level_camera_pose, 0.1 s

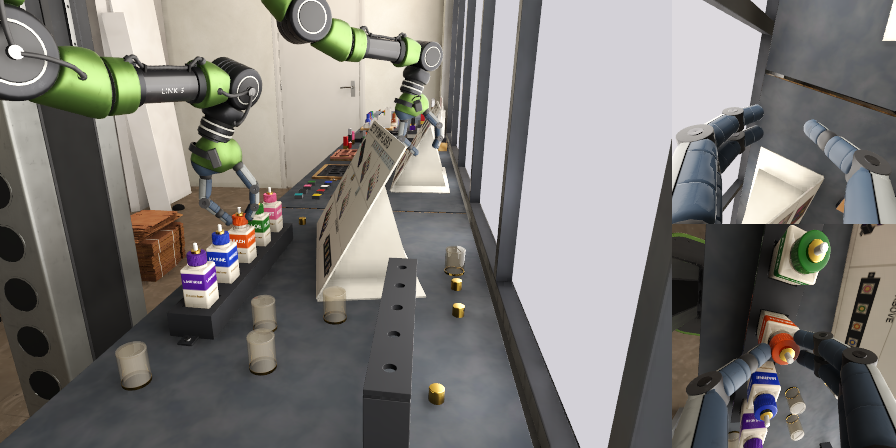R -190 248 818, 24 97 4, 95 -25 17, 22, tips 0 -21 145, 12 18 147, -12 19 147. L 238 197 1247, 34 94 -7, -94 34 1, 40, tips 0 29 146, 12 -28 147, -12 -28 147. Base. Camera 377, -1 32 95, 100 2 0
R453562455524597504595475517022t500500500i500500500m500500500 L560549562534594493406534501040t500500500i500500500m500500500 B500500500

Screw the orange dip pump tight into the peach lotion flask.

R453562455522597490589475461006t500509496i500494497m500492496 Lm500500501
